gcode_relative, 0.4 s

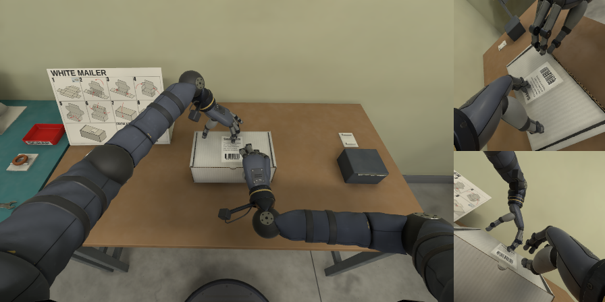R 514 -56 950, 81 10 -58, 58 7 81, 16, tips 15 31 125, 24 62 125, 6 62 125, -10 40 66, -21 39 60. L 622 28 926, 1 16 -99, 0 99 16, 86, tips 15 5 124, 24 -98 126, 7 -94 124, -13 -111 120, -38 -123 85. Base. Head 0 52. Camera 123 1 1482, 62 0 -79, 0 -100 0

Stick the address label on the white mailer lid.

T1 G91 G1 X29.8 Y-43.2 Z-16.5 A0.0 B2.9 C1.9 S16.0
T2 G91 G1 X-2.7 Y-0.2 Z0.2 A0.0 B0.0 C0.0 S87.9
